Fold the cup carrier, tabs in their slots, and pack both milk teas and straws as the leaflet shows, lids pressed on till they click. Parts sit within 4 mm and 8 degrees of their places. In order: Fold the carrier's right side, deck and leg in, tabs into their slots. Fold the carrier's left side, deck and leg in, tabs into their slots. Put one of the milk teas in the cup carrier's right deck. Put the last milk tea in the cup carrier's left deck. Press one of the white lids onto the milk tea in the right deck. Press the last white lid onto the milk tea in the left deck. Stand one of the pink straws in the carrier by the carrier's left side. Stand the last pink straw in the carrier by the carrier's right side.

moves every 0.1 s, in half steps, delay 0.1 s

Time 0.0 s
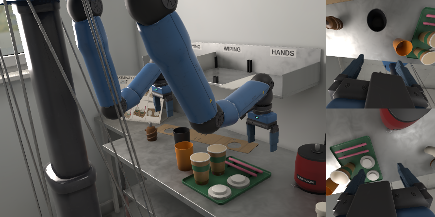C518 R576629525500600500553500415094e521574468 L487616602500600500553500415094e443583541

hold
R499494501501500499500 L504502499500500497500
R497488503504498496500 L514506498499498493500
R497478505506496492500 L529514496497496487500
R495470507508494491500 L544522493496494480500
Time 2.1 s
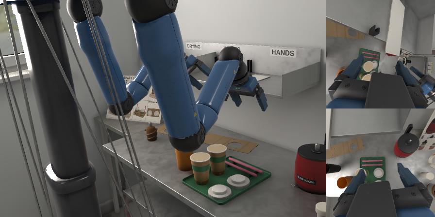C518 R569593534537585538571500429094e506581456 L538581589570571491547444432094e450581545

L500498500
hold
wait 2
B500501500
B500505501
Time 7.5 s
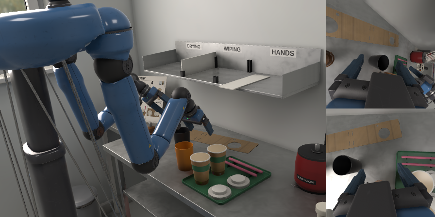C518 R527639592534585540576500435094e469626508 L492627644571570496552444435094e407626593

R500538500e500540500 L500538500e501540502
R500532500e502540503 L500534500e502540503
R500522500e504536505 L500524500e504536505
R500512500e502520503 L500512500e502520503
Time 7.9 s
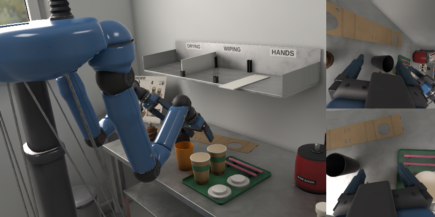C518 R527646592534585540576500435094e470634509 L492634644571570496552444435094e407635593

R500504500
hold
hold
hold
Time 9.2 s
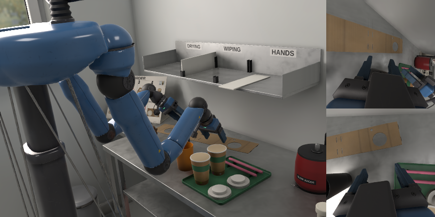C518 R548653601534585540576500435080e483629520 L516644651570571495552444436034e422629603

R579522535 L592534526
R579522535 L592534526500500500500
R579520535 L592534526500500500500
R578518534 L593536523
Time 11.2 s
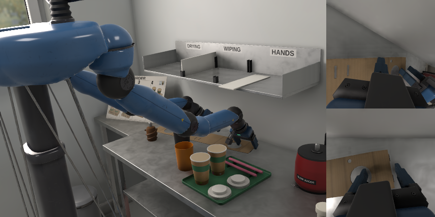C518 R584673616534585540576500435080e508605538 L557665657571570497552444435000e451606615

hold
R499504498500498500500
hold
hold
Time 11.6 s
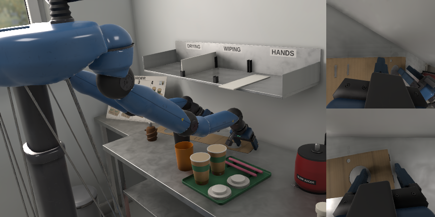C518 R584673616534585541576500435080e508605538 L557665657571570497552444435000e451607615

R500504500500500500478
hold
hold
hold
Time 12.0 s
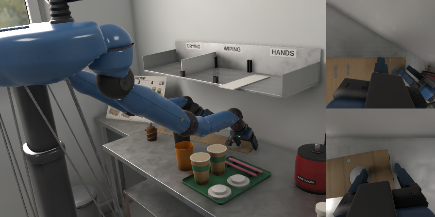C518 R584673616535585541576500435068e508605538 L557665657571570497552444435000e451607615

R500504500
hold
R502504499
R506504485500502500500
R516504468500506500500
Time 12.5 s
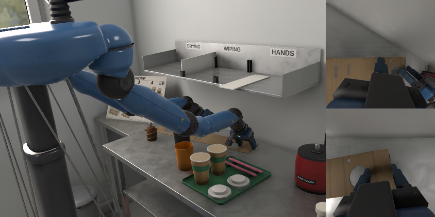C518 R584673615535584541576500435062e508606537 L557665657571570497552444435000e451607615

R523504455498508501500
R526504448498508501500
R528504444500510500500
R526504445497510500500
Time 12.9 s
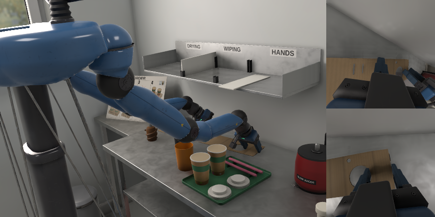C518 R590673605537585538572500430062e508610532 L557665657571570497552444435000e451607615

R526504445500510500500
R527504447500510500500
R527504447498510501500
R526504445500510500500
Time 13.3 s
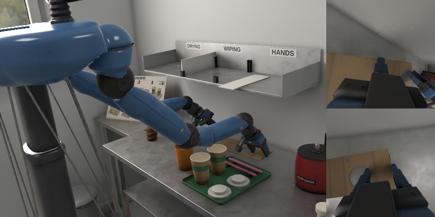C518 R595673593540585535566500425062e508614526 L557665657571570497552444435000e451607615

R524504452500508500500
R519504463498506501500
R513504478
hold
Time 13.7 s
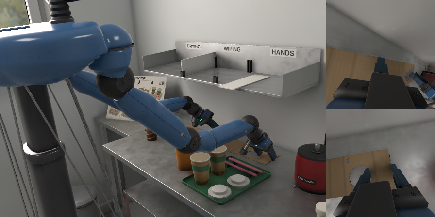C518 R599673585541585534563500422062e508615522 L557665657571570497552444435000e451607615

hold
hold
L502518499
L502534496500498500500
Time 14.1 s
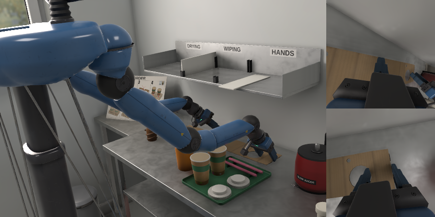C518 R599673585541585533563500422062e508615522 L557665657571570497552444435000e451607615

L502536496
L502528499
L501514502
hold
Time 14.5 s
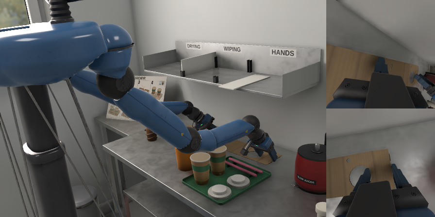C518 R599673585541585533563500422062e508615522 L557672656571570497552444436000e453603616

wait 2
R500502500
R500496500495500496500
R501486502490500493500
R501472504483498488500
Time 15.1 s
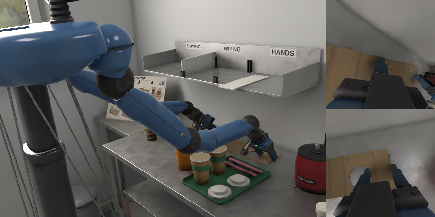C518 R599672585543585531562497422062e507616523 L557672656571570497552444436000e453603616

R499458506478498481500 L497506500
R496448508473498478500
R493442510473498478500
R488442514473498478500
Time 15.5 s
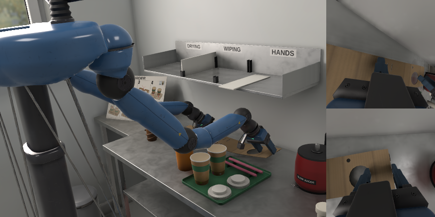C518 R599663586555582516561474425062e503616527 L557672656571570497552444436000e453603616

R484442519470500477500
R481444524470500477500
R479446528473498478500
R479452528476498481500
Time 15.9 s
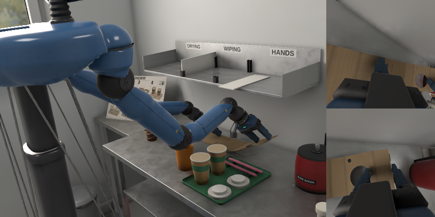C518 R595652590567574501555452432062e500615532 L557672656571570497552444436000e453603616

R482464526482500486518
R496494508495500496500
R512524489508498507500
R521544474516500515500
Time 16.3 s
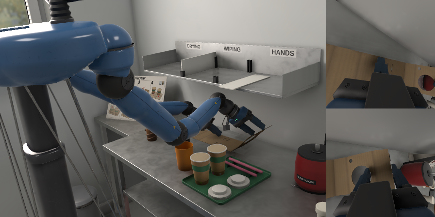C518 R592645593574567493550439438064e498614536 L557672656572570497552444436000e453603616

R521554471522500519500
R518556474526500521500
R514550479526500521500
R511544484524500519500
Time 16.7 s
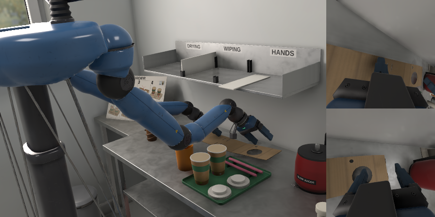C518 R597657588564577506557458429080e502616529 L557672656571570497552444436000e453603616

R505544486524500519500
R503544488520498517500
R503540490518498514500
R502530496514500512500
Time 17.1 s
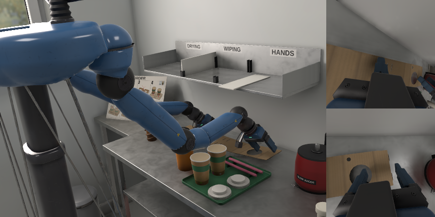C518 R598666585553583519562478424080e504617524 L557672656571570497552444436000e453603616

R500520497509500508500
R500510500505500504500
hold
R500500500
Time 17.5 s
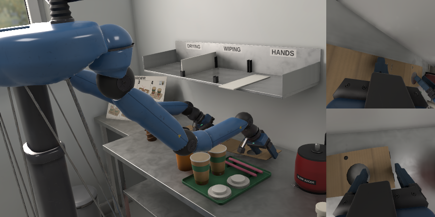C518 R598670584549584525563486423080e505617523 L557672656571570497552444436000e453603616

hold
R500500500500500500480
hold
hold
hold
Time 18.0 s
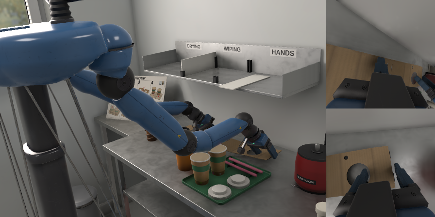C518 R598670584549584525562486423068e504617523 L557672656571570497552444436000e453603616

hold
R500498500495498496500
R500496500490498493500
R497494500483500488500
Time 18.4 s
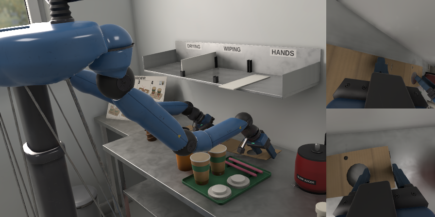C518 R598670584551583522562483423066e504617524 L557672656571570497552444436000e453603616

R497494500478498484500
R498492501476498481500
R498490501473498481490
R497492502473498481500
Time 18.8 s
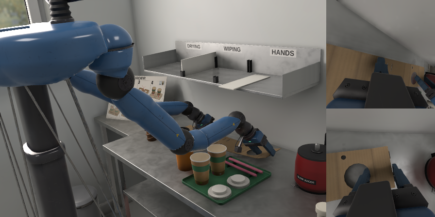C518 R598668584562578508557462427065e501617528 L557672656571570497552444436000e453603616

R498492504473496481500
R498492504473496481500
R498492504473498481500
R497494502473498481500
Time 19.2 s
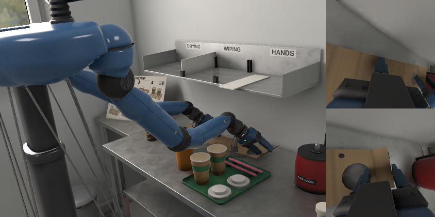C518 R597666585573567493549440437062e499616533 L557672656571570497552444436000e453603616

R497496502476498481500
R498498501481498484500
R500498500484498489516
R500500500491500494500
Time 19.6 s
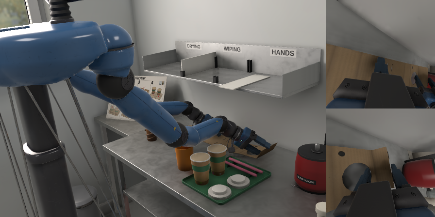C518 R596665586582555484540424449059e498614537 L557672656571570497552444436000e453603616

hold
hold
R498504504
R493496518504498505500
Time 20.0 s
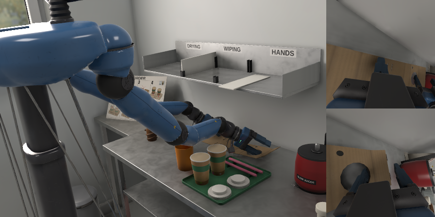C518 R596664586583552482539422451075e498613537 L557672656571570497552444436000e453603616

R490484530506498508484
R496468521513500510500
R504460502519502516467
R514464485524500522500
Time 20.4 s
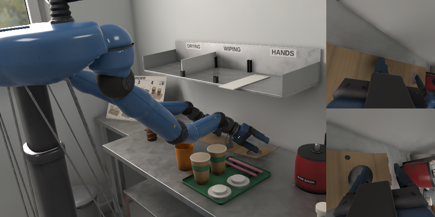C518 R595660590581557485542426447069e498613538 L557672656571570497552444436000e453603616

R520468477527498522500
R524480472530498520500
R525488471532496516500
R525494471534494515500
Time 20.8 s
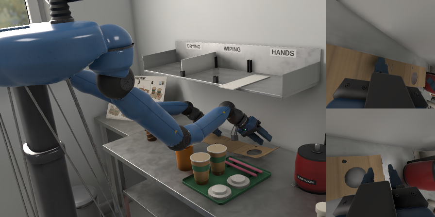C518 R599653584570572501554449433043e501617528 L557672656571570497552444436000e453603616

R527496469532494513500
R526498468532496516500
R524502469532498519500
R524512472530500520500
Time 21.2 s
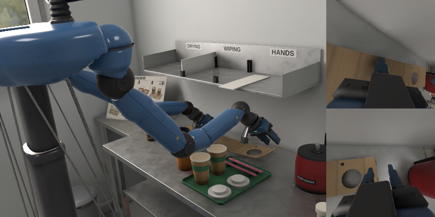C518 R605652577560577522561473425043e504619519 L557672656571570497552444436000e453603616

R523522475526500521500
R517524480522500519500
R512522486518500514500
R507514492
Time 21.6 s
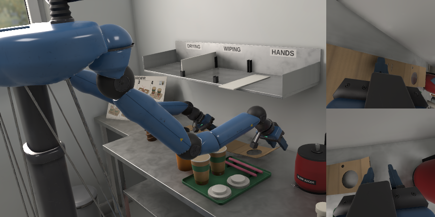C518 R609657572549579537563497422043e509618515 L557672656571570497552444436000e453603616

hold
hold
hold
hold
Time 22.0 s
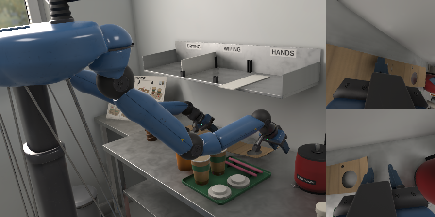C518 R610658571548579539563500422043e510617514 L557672656571570497552444436000e453603616

R500502503
hold
R500502503
hold
hold
